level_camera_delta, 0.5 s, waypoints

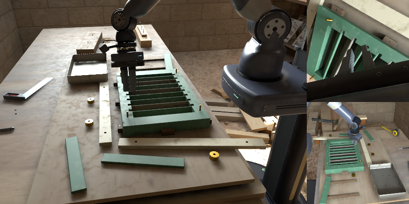R -83 405 834, 6 94 -34, -80 25 55, 20. Base. Camera 520, 0 48 88, 100 0 0

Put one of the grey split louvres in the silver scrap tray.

R597513504474567458500 B500500500
